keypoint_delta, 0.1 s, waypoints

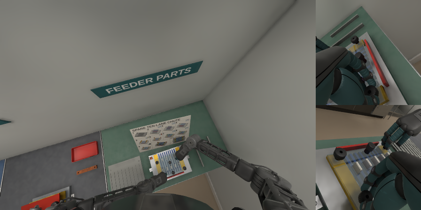R 172 933 -49, 0 100 0, -66 0 -75, 15, tips 13 33 124, 24 63 125, 6 63 125, -10 42 56. L 21 933 -200, -1 100 2, -95 0 -33, 14, tips 18 -33 124, 24 -62 125, 5 -61 125, -10 -42 57. Base. Head 0 69. Camera 992, 0 93 36, 100 0 0

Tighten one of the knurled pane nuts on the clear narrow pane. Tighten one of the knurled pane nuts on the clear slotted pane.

R502500498495500483504500520t507533484i497483494m499484493r500501499 L501499501511500511490500484t499469486i497516494m500515493r500500500 B500500500 E500499
